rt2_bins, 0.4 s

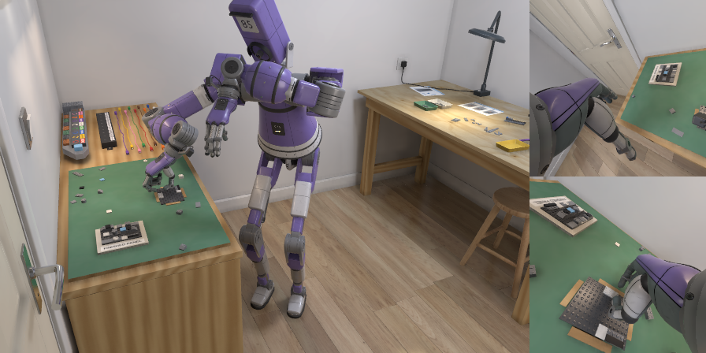R 495 -282 28, 0 0 -100, 63 -78 0, 10, tips 17 29 107, 18 65 108, 6 43 72, -10 40 66. L 532 -38 251, 0 0 -100, -100 0 0, 96, tips 15 12 123, 21 -106 124, 4 -106 125, -13 -107 122. Base. Camera 1640 487 766, -84 -29 -46, -32 95 0

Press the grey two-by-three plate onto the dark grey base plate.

0 144 75 137 128 129 177 224 128 127 127 128 128 128 128 128 129 128 128 128 128 128 128 128 128 128 0 128 128 128 128 128 128 128 128 128 128 128 128 128 128 128
